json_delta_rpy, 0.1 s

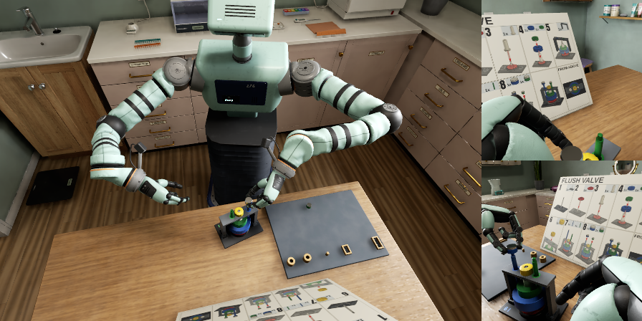R 556 -141 161, -45 59 -67, 80 60 0, 21, tips 13 16 105, 13 63 105, 5 36 62. L 567 51 154, 5 -69 -72, -100 -7 0, 9, tips 14 -23 105, 13 -52 106, 5 -37 56. Base. Camera 939 42 772, -64 -3 -77, -6 100 1

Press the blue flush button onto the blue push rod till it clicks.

{"left": {"position": {"x": -0.6, "y": 0.2, "z": -2.2}, "grip": 0.00}}
